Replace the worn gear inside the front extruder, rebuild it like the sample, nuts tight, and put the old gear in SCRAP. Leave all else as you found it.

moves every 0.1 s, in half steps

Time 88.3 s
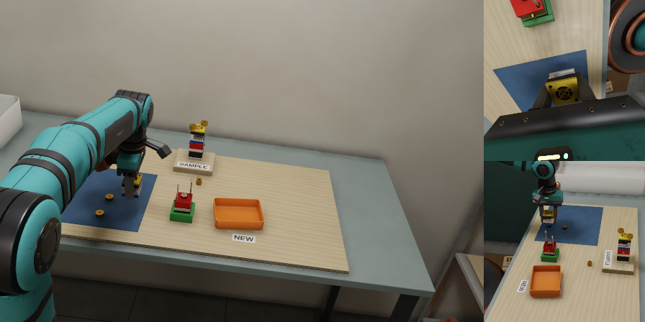C532 R455688493501600500498500400042

R478590494
R488572496
R494554496
R500536498
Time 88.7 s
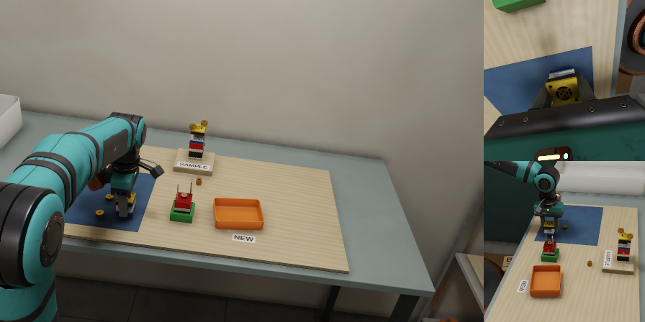C532 R452701492500600500498500400042

R500524498
hold
R500504498
hold
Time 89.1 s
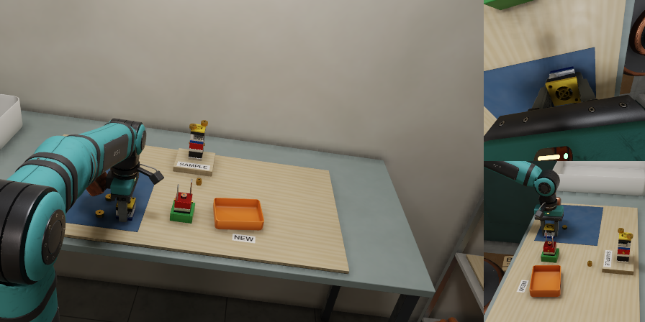C532 R452705492500600500498500400042

R500500498500500500514
hold
hold
hold
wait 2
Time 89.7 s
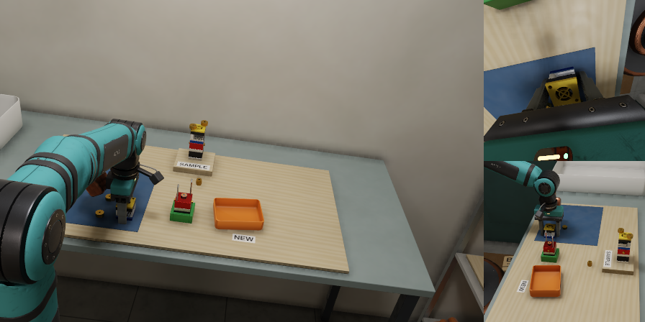C532 R452705492500600500498500400056

R500472498
R500446498
R502420498500502500500
R506406498500508500472
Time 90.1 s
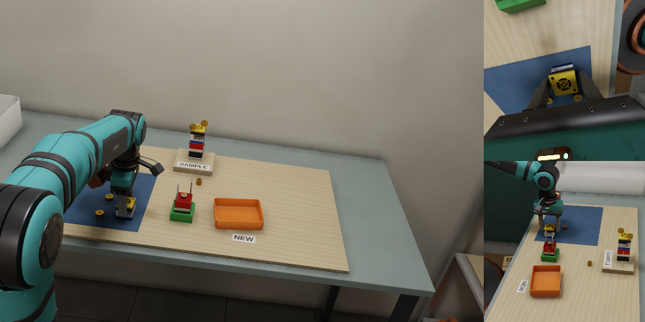C532 R452697492500600500498500400053

R522396502500530500500
R540390505500556500500
R561396508500586500500
R574410511500604500500
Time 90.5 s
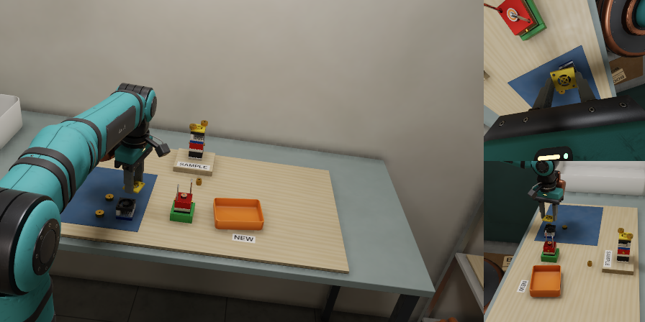C532 R457682493500600500474500404041

R582428513500614500500
R585442514502618499500
R585454513502620499500
R583464513501620499500
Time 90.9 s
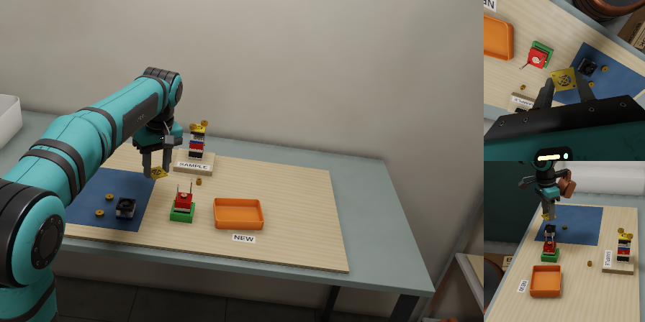C532 R471672495500600500420500439041

R583480513500618500500
R583496514500616500500
R572522511500602500500
R557544509500582498500
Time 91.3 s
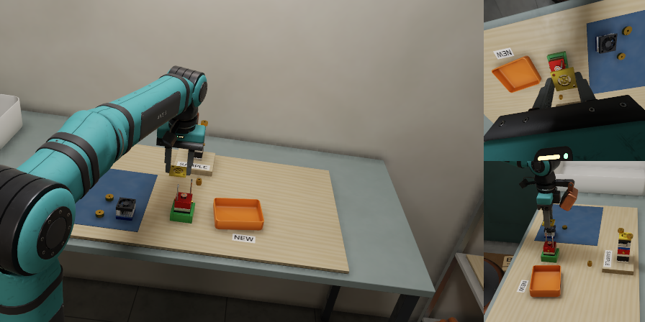C532 R485671498499600500400499506041

R536560504500552498500
R518566502
R506562499
R500556498
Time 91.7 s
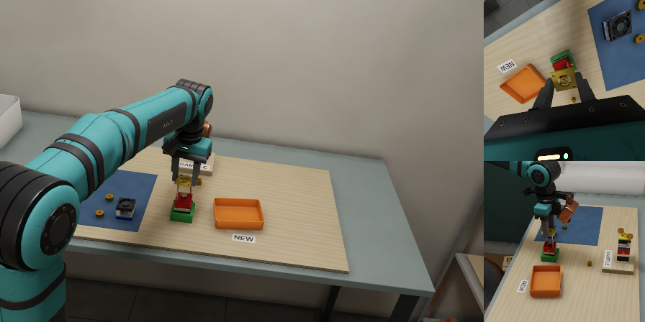C532 R489678498500600501403500523042

R500558498
hold
hold
hold
R500496498
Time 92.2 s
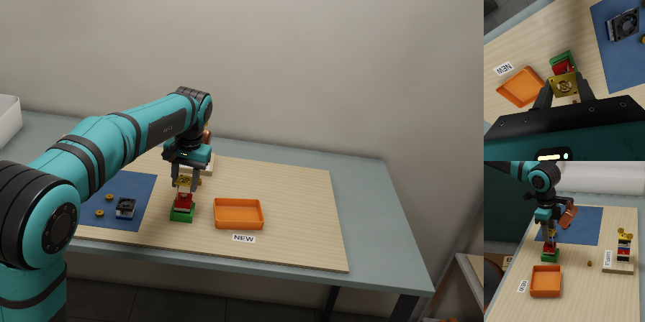C532 R489682498500600501403500523041

R498470499
R494442499498494500500
R483418498500484500500
R459426501500458500500
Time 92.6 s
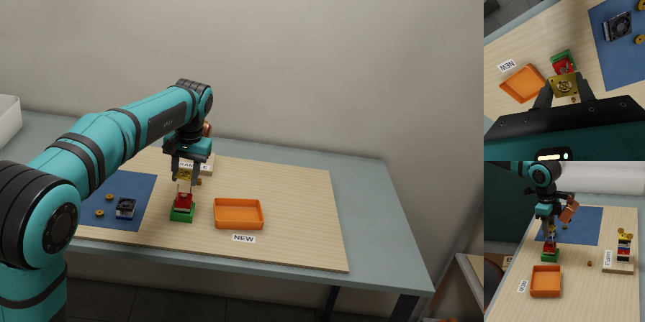C532 R488676499500600500402500521041

R432450506500432500500
R407482511500406500500
R389506514500390500500
R382528514500380500500
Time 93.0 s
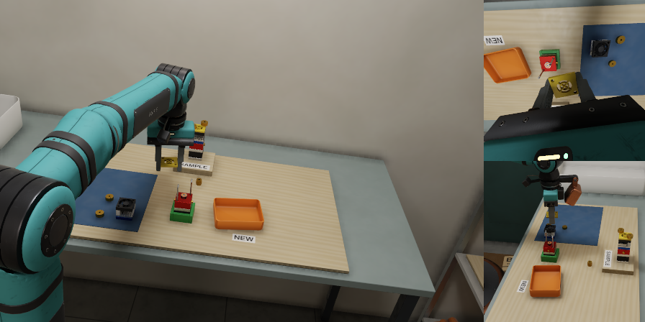C532 R476671500501600500403501476041

R379544516500376502500
R377560516499376502500
R379572516499376502500
R384584514500382500500
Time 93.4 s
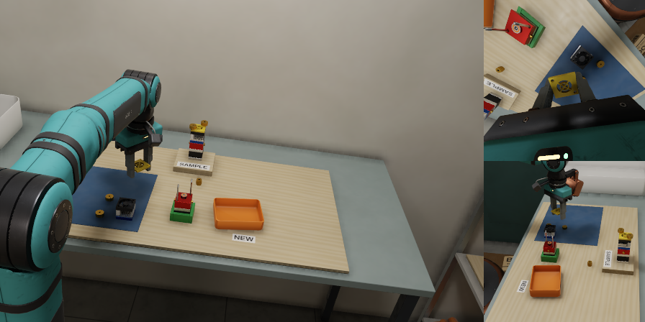C532 R456679503501600500440500420041

R392594513501390502500
R413596510501412502500
R437594506501434502500
R464582503500462502500
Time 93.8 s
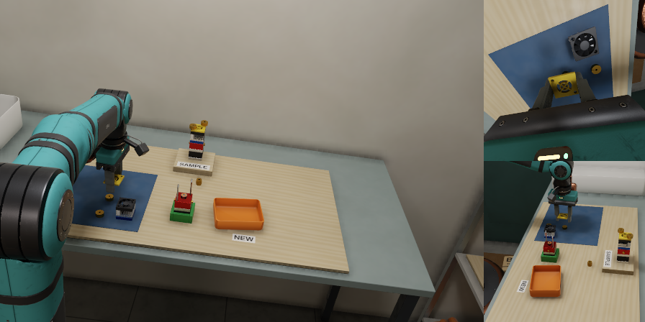C532 R441694505501600500490500400041

R482568500
R496546500
R500530498
R500514498500500500500
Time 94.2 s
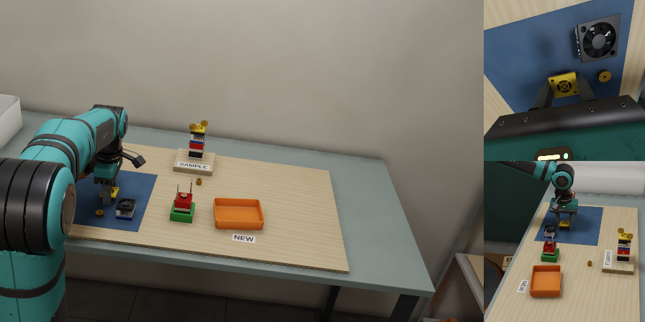C532 R439704506500600500498500400041

R500506498500500500515
hold
hold
hold
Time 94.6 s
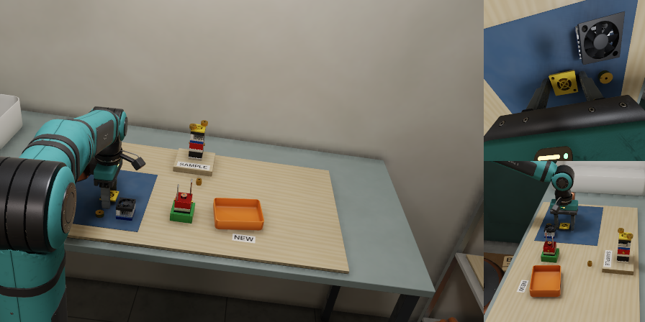C532 R439705505500600500498500400056

R502496498
R502490498
R500482498
R500476498
R500476498
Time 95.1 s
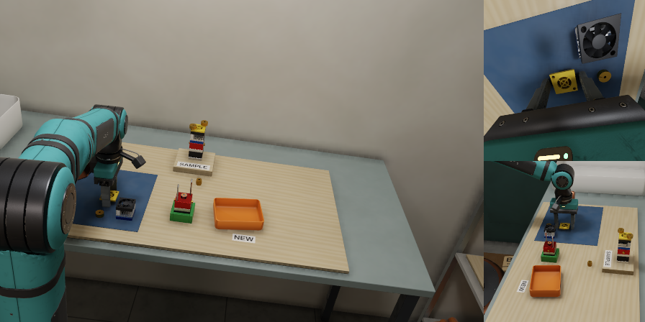C532 R439703505500600500498500400056

R500482498
hold
hold
hold
R502498498500500500493
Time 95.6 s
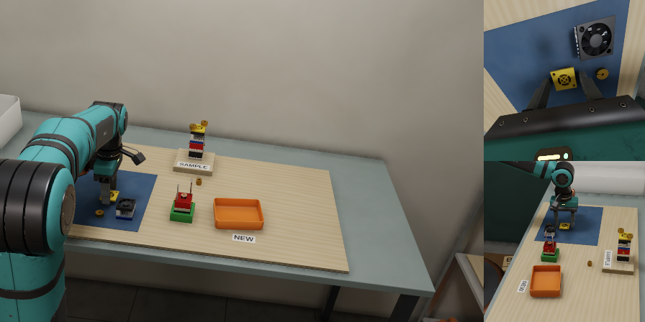C532 R439701505500600500498500400056

hold
hold
R500498498500500500493
hold
